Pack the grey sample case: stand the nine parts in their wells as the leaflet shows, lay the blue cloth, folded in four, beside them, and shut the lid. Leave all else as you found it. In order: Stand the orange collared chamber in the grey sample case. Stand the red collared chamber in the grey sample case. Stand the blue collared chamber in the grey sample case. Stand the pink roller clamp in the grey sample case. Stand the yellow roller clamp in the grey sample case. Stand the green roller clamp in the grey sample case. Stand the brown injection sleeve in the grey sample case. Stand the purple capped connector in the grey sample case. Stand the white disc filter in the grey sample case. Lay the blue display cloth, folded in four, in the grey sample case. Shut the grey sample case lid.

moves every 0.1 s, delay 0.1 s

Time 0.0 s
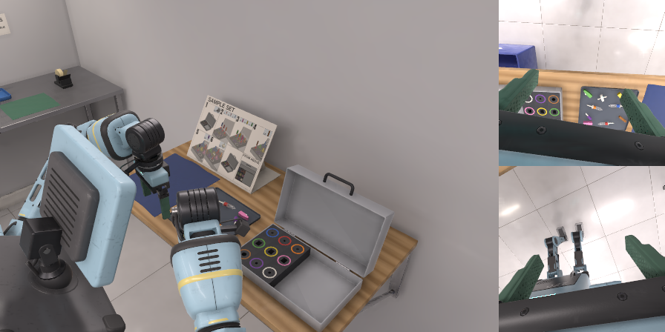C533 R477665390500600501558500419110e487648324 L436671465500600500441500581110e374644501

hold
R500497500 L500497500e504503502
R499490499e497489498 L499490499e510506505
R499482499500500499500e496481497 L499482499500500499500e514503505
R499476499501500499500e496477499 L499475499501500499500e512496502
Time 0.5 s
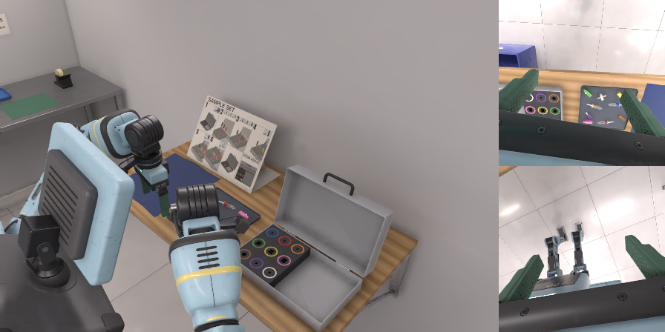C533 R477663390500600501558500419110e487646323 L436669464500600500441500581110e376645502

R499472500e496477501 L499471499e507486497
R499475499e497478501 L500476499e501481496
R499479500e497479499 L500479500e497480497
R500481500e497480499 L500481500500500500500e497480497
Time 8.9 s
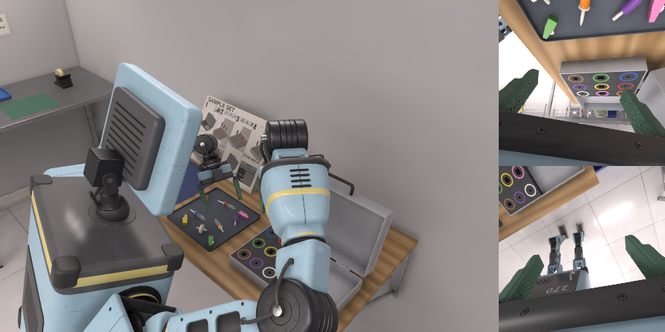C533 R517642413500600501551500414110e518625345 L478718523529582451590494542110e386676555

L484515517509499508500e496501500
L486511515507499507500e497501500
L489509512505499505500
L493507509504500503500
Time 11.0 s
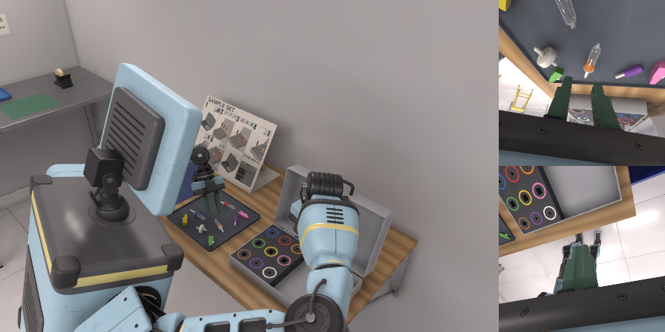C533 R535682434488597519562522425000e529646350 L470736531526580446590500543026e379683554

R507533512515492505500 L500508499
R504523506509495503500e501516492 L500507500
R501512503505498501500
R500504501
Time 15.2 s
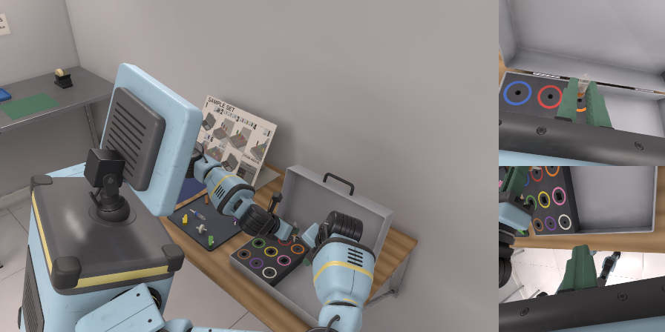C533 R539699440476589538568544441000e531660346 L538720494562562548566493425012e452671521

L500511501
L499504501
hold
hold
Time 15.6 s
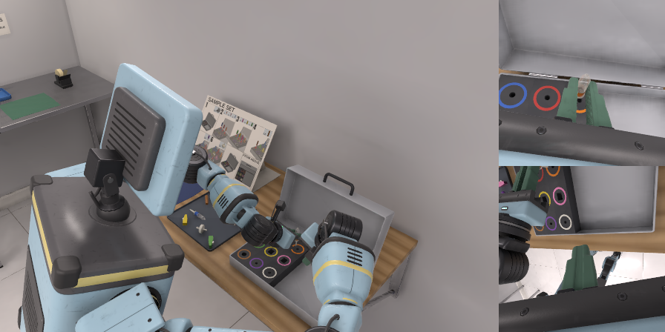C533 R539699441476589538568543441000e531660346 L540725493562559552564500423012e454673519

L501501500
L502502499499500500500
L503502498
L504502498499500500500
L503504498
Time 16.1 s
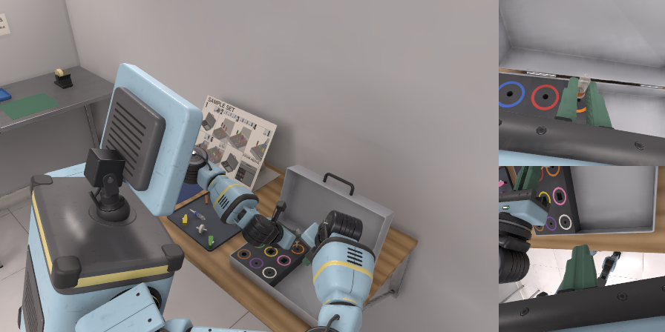C533 R539699441476589538568543441000e531660346 L540726493562559552564500424012e454673518

L501506498
L500506499
L500505500
L500506500
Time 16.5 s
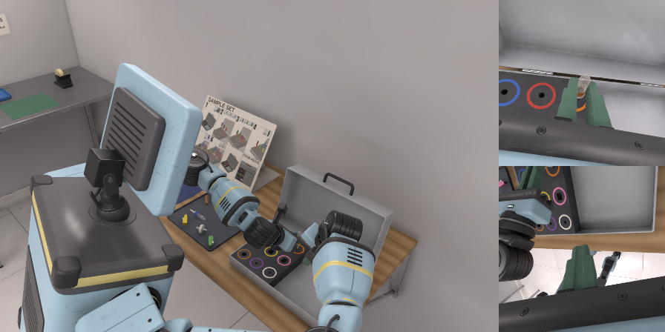C533 R539699441476589538568543441000e531660346 L541728492562560551564499424012e455675517

L500506500
L500505500
L500505500
L500506500
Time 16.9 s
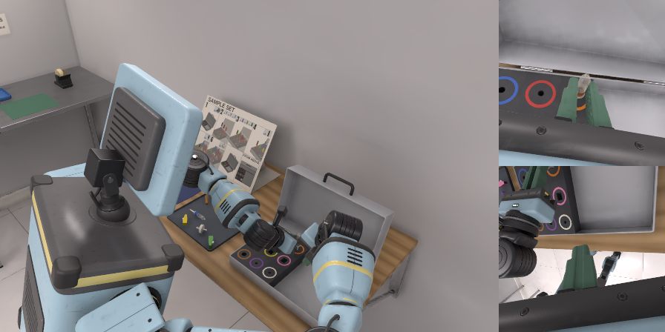C533 R539699441476589538568544441000e531660346 L541730492562560551564499424012e455676517

L500506500
L500506500
L500506500
L500506500
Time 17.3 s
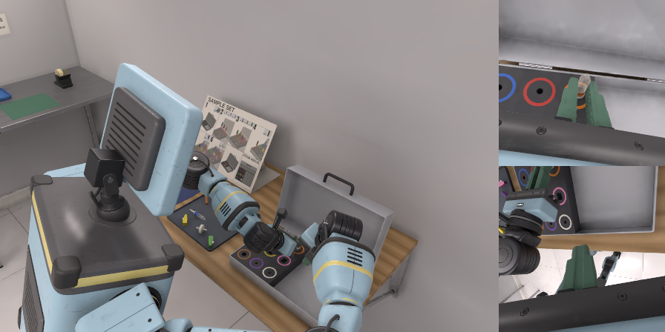C533 R539699441476589538568543441000e531660346 L541733492562560551564499423012e455678516

L500505500
L500503500
hold
hold
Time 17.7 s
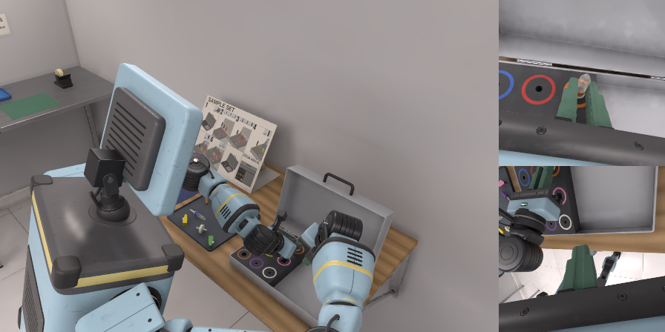C533 R539699441476589538568543441000e531660346 L541735492562559552564499424012e455679516

L500500499500500500514
hold
hold
hold
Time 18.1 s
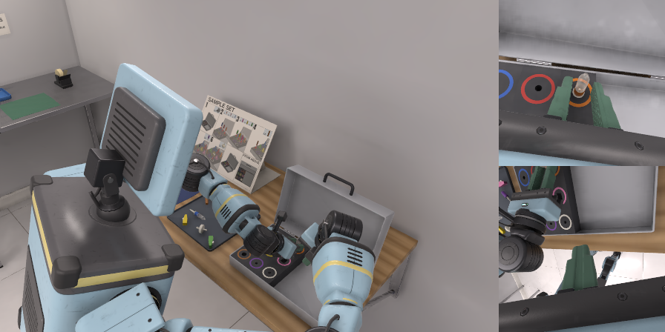C533 R539699441476589538568544441000e531660346 L541735492562559552564499424026e455679516

L500499500
L496493497
L491485495
L484479496501501504500e497482506
L477478500502502509500e495477509
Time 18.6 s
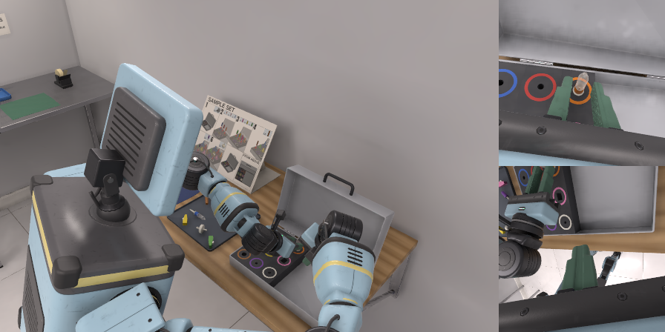C533 R539699441476589538568544442000e531660346 L539732491562559551564499423026e455678517

L465483512505505518500e488475517
L454491525507508528500e481475524
L451495534506510533500
L453500538505511534500
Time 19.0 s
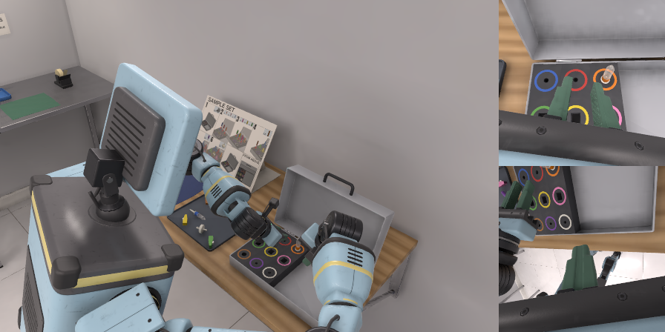C533 R539699440476589538568544442000e531660346 L524724496549570552556521420026e449667524

L455503542503513534500
L457505545500514534500
L460507547498515534500
L463508548496515534500
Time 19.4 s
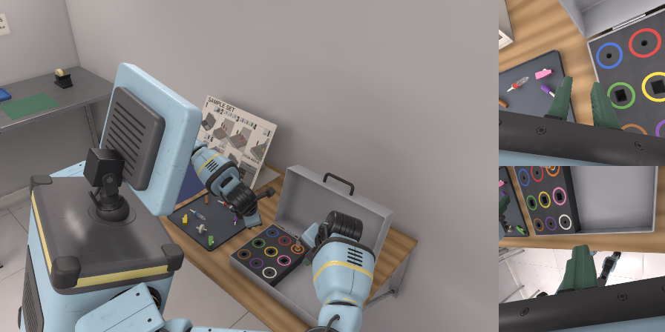C533 R539699440476589538568544442000e531660346 L505725514519585549521545413026e437661536

L466508549493515532500
L469509550491516531500
L472511551489516530500
L476513551488516529500
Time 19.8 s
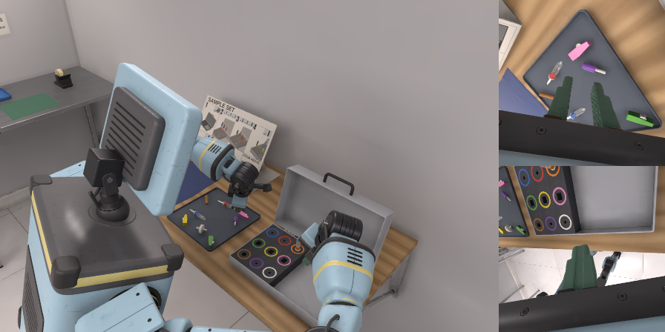C533 R539699441476589538568544442000e531660346 L489729535486591539479536409026e427661542

L482516547487515525500
L487518539488512521500
L493519525492507513500
L498519511497504505500
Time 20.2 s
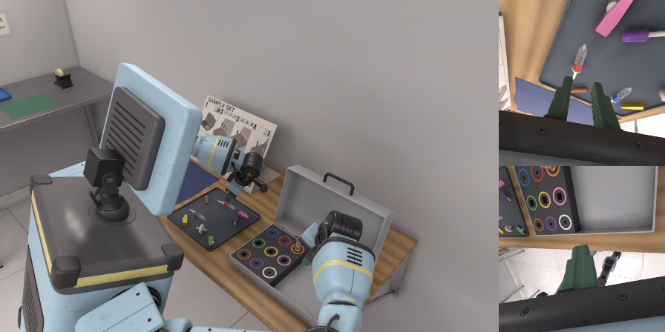C533 R539699441476589538568543441000e531660346 L481736556459587528451505413026e429667542

L500512503500502502500
hold
hold
hold
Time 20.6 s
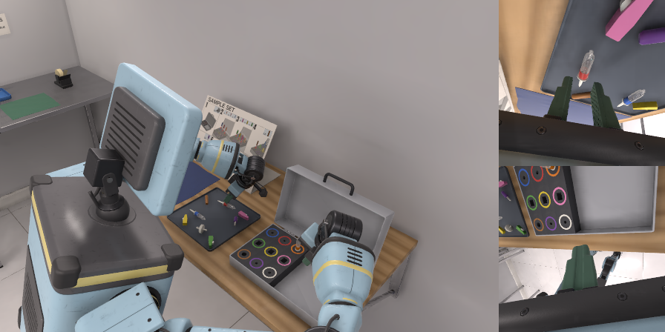C533 R539699441476589538568543441000e531659346 L480741559455585527448499415026e431670541

R500500500 L501506499
L501512498
L500513498500499500500
L501512499e503503498
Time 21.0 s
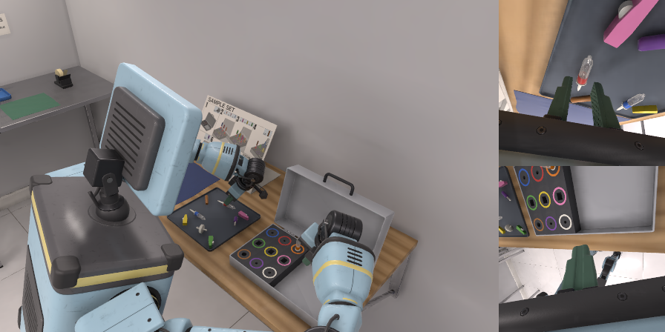C533 R539699441476589538568543442000e531660346 L480744558455585527448500415026e432672540

L501512499
L500510499
L500505500
hold
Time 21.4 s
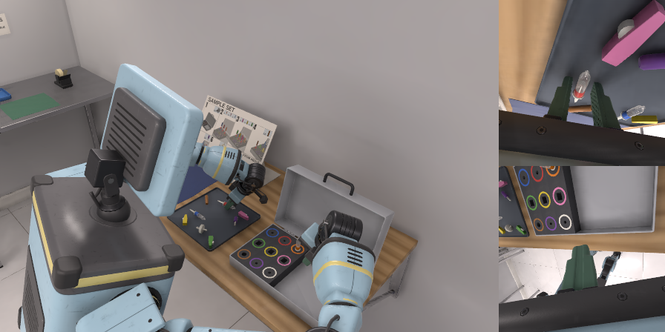C533 R539699440476589538568544442000e531660346 L480748558455585526449500414026e433674540

hold
hold
L500502500499500500474
hold
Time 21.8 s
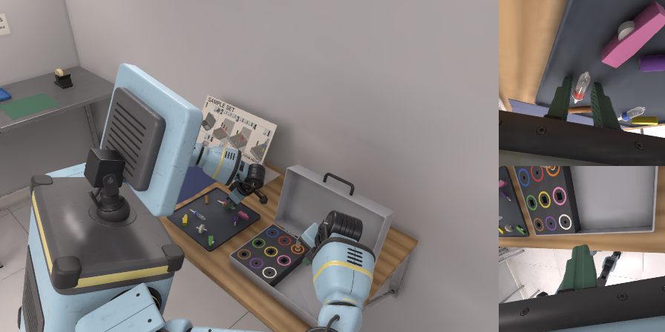C533 R539699440476589538568544441000e531660346 L480748558455585527449500414026e433674540

hold
hold
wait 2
L499493499
L501483497499500497500
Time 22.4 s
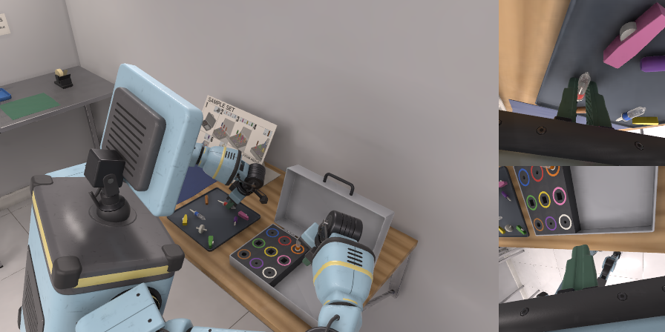C533 R539699440476589538568544441000e531660346 L481748558455586526449500414012e433674540

L511474489499499489500
L521472478498497480500
L530475469497496472500
L535479463495495468500
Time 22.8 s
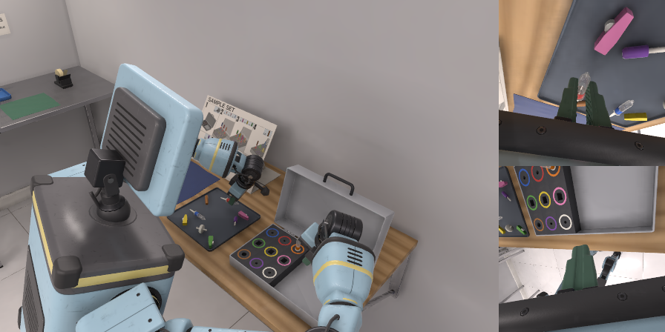C533 R539699441476589538568544442000e531660346 L485739553470592524451507413012e428667543

L538482459492494467500
L539483458491494466500e482498508
L539483457490495466500
L539483457489495466500
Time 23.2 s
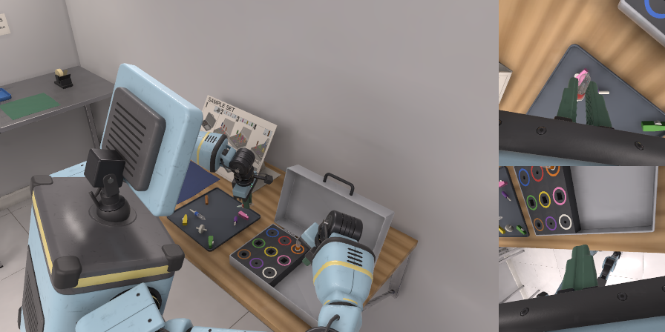C533 R539699440476589538568544442000e531660346 L502730536516598515466519408012e419665547

L539485457487495467500
L539484458486496467500
L537487459485497468500
L533490460484498470500e501532498
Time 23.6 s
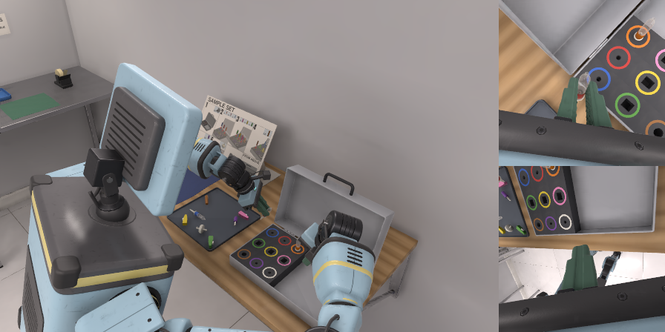C533 R539699441476589538568544441000e531660346 L519722517561580501482515403012e416670549

L526497467486499474500e502537496
L519506476490500480500
L511514487494500489500
L504515496
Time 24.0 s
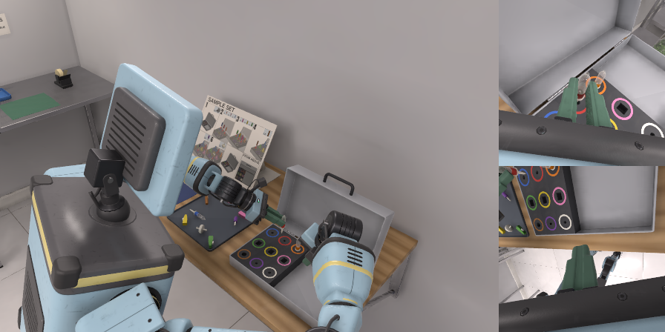C533 R539699440476589538568543441000e531660346 L530721503586551489487501401012e416686547

L501510500
L500504500
L500501500500500500500
hold
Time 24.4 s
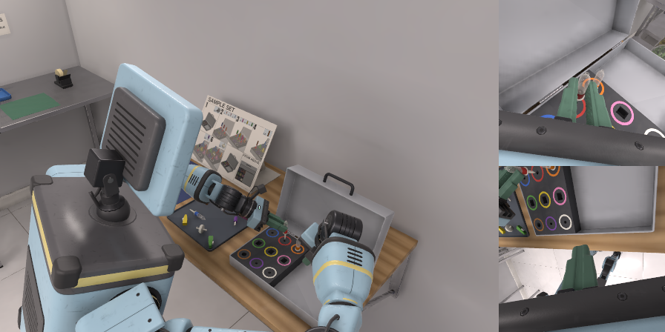C533 R539699441476589538568543442000e531660346 L531724502587547488487500401012e416691546

L500501500
L500503501
L500505501499500500500
L500505501
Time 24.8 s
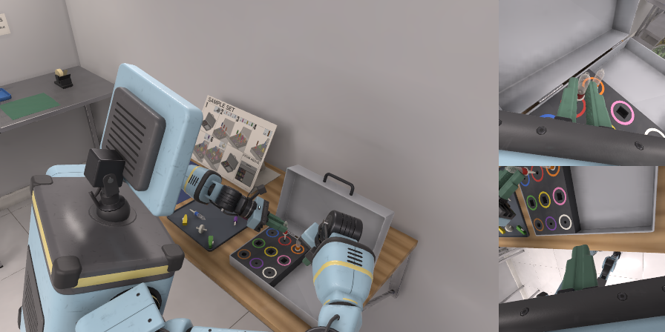C533 R539699440476589538568544441000e531660346 L531725502587547488487500401012e416691546

L500505501499500500500
L500505501
L500506500
L500506500
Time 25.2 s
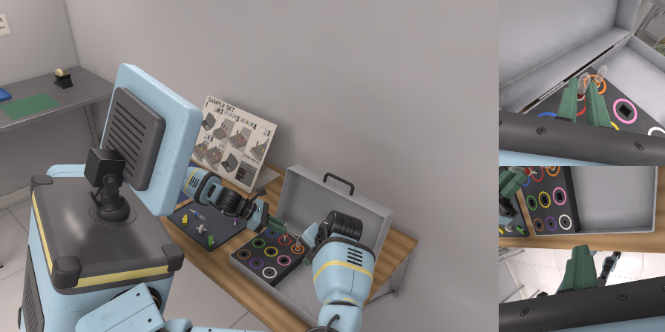C533 R539699440476589538568544441000e531660346 L531727502587547488487498401012e416693546

L500506500
L500505500
L500505499
L500506499
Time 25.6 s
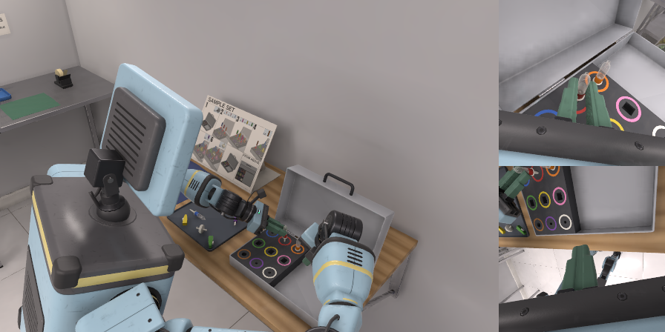C533 R539699441476589538568543441000e531660346 L531730502587547488487498401012e416694545

L500506499
L500506499
L500506499
L500507499e501500499
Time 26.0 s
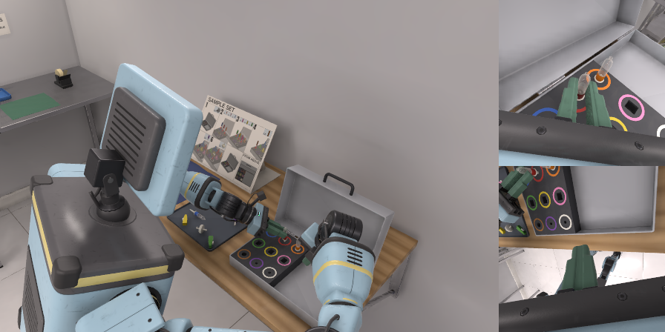C533 R539699441476589538568543442000e531660346 L531732502587547488487498401012e416696545

L500505499
hold
hold
hold
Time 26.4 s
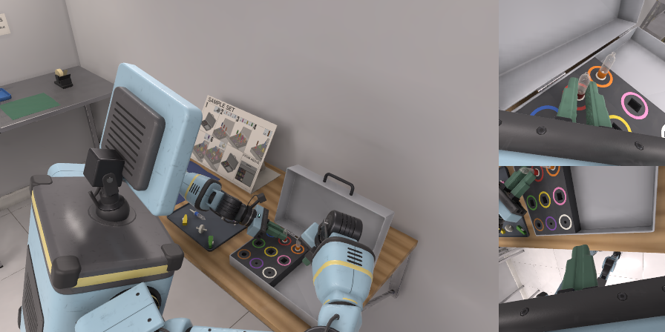C533 R539699441476589538568543441000e531660346 L531734502587547488487499401012e416696545

L500500499500500501514
hold
L500500500
hold
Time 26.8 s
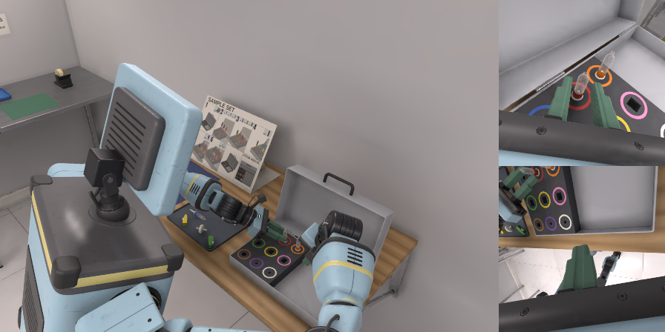C533 R539699440476589538568544441000e531660346 L531734502587548488487498401026e416696544

hold
L496495501
L490489502
L483483504502500502500
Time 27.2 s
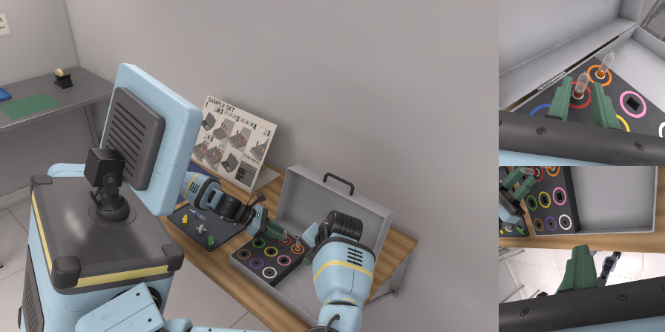C533 R539699441476589538568544442000e531660346 L530733502587548488487498401026e415696545

L477480507504500505500
L469484514509501513500
L458493523516502522500e488451512
L451500528519503528500e489451509
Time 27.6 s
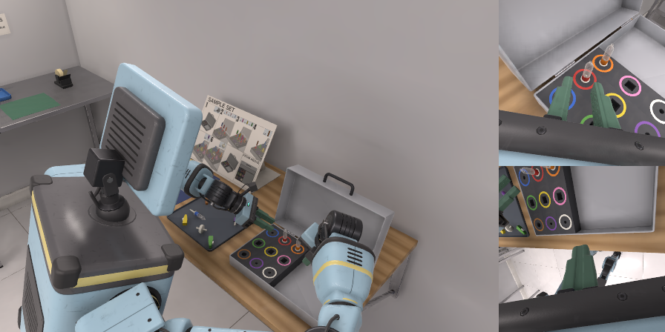C533 R539699441476589538568544442000e531660346 L518726507579561493486507401026e409686550

L448505530519504531500
L447508530518506533500
L447508530517507534500
L447508530515507535500
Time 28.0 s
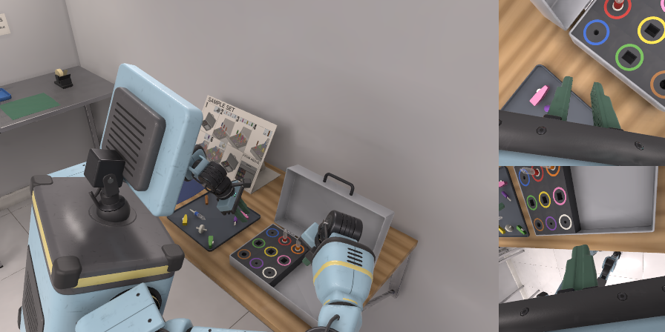C533 R539699440476589538568544442000e531660346 L498727518550586508474524406026e405669552

L447508530513507535500e505483497
L448509529511508535500
L449509529509508536500
L451512527507507535500
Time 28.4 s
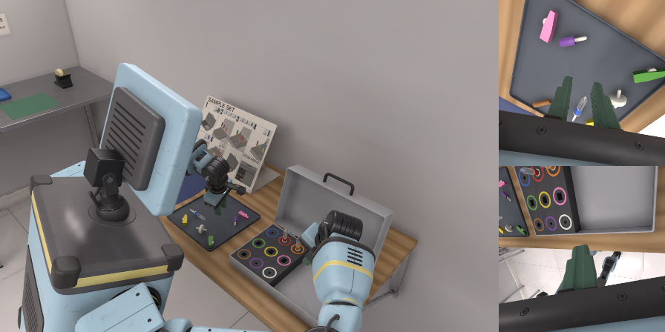C533 R539699440476589538568544442000e531659346 L472732532497597525448520417026e405662552

L457515524505506532500
L469518518503504524500
L484520509501502513500
L494516503501501506500
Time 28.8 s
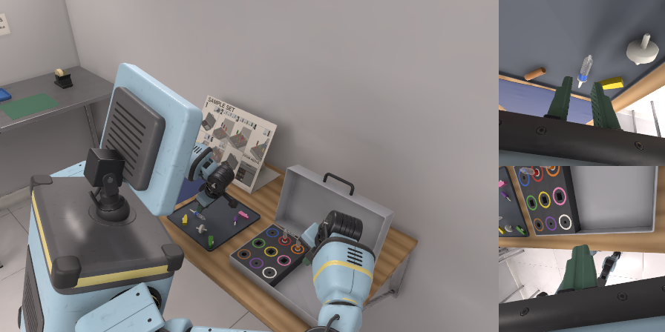C533 R539699441476589538568543441000e531660346 L456739541462587532437501422026e409664551

hold
hold
L499501500
L496507502
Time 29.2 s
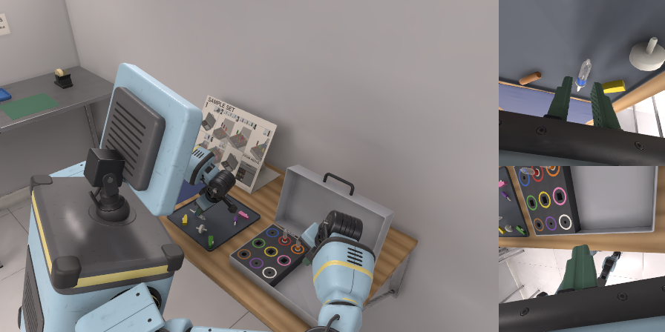C533 R539699440476589538568543442000e531660346 L455742542459585533437500422026e411666550

L494513504500499500500
L495515503e498504501
L498514501e501503500
L500508500
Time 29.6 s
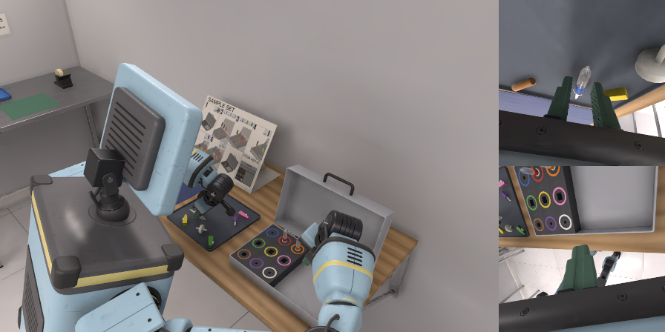C533 R539699441476589538568543441000e531660346 L453747543459585532438500422026e410668551

hold
hold
hold
L500500500500500500474
hold
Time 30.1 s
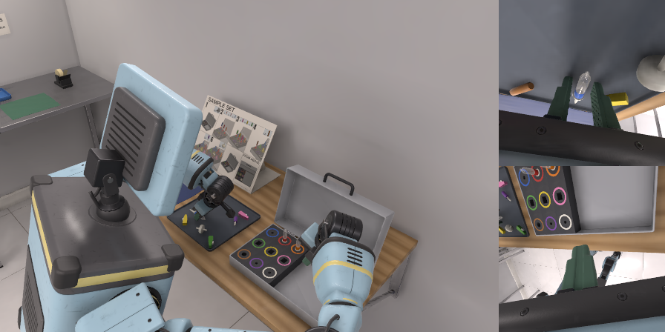C533 R539699441476589538568543442000e531660346 L453749543459585532438500422026e411669551

hold
hold
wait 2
L501490499499500499500
L505479497498500497500
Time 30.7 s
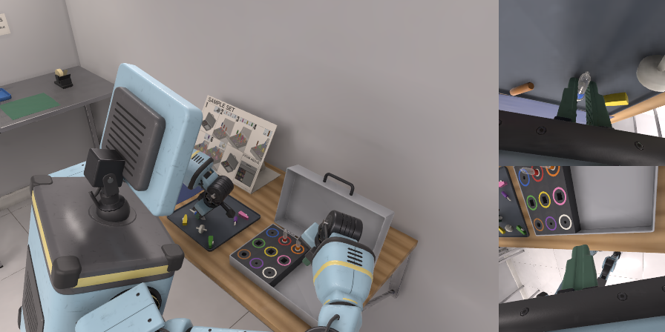C533 R539699440476589538568544441000e531660346 L453749543459585532438500422012e411669551

L519472491493499488500
L535471484487499479500
L547473479482499472500
L554477475480498469500
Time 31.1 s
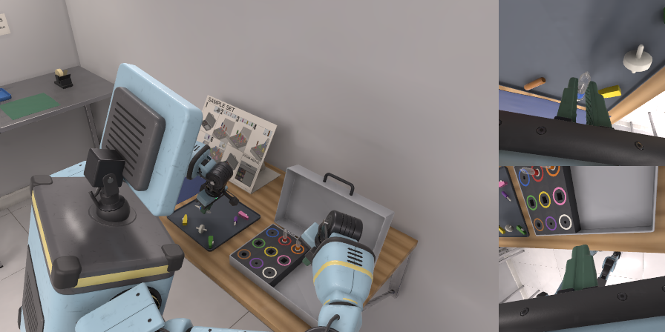C533 R539699440476589538568544442000e531660346 L462737539475594523438503421012e405664552

L558480473478498468500e488503503
L559481473477498468500e492507502
L559481473477498468500
L558481473477498468500
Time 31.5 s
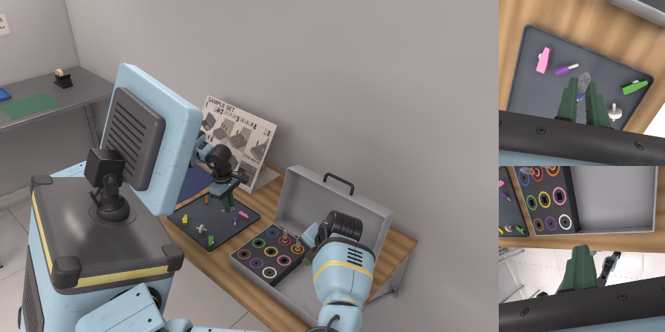C533 R539699440476589538568544441000e531660346 L486727528522597491442505418012e401665553

L557483473476498468500
L555485474476499469500
L546493478479499473500
L535502483483499478500
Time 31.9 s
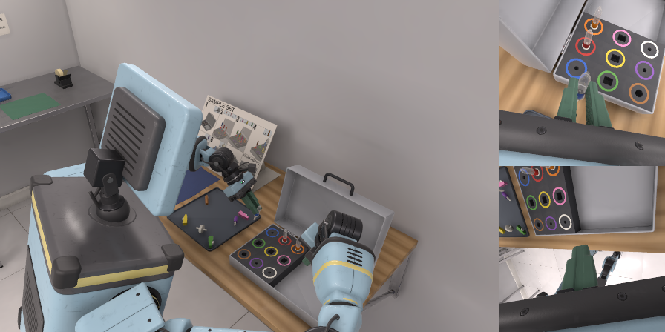C533 R539699440476589538568543441000e531660346 L508720517558574465446503416012e402676553

L520512491490499487500
L507517497496499495500
L501512499
hold
